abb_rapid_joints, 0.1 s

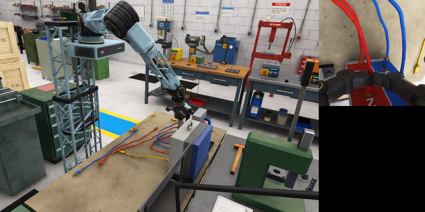R joints 42 80 41 101 -91 19 -24, 722 -7 111, 23 29 -93, 11 94 32, 0, tips 0 -15 158, 30 95 176, 0 7 161, -30 95 176. Torso joints 877. Base. Camera 925 -1160 746, -29 87 -40, 94 34 5
MoveAbsJ [41.5,80.5,41.2,101.3,-91.4,18.9,-24.2], vmax, fine, tool0;
g_MoveTo 0.0;
Set_thumb [0.0,-14.8,158.4];
Set_index [30.3,95.3,176.1];
Set_middle [0.0,7.3,160.6];
Set_ring [-30.3,95.4,175.9];
Set_torso [876.8];
Set_base [0.0,0.0,0.0];

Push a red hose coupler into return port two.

MoveAbsJ [41.5,81.0,42.0,99.6,-88.2,19.7,-27.9], vmax, fine, tool0;
Set_thumb [0.0,-4.9,152.4];
Set_index [30.3,94.9,176.3];
Set_middle [0.0,-7.3,151.2];
Set_ring [-30.3,94.7,176.5];
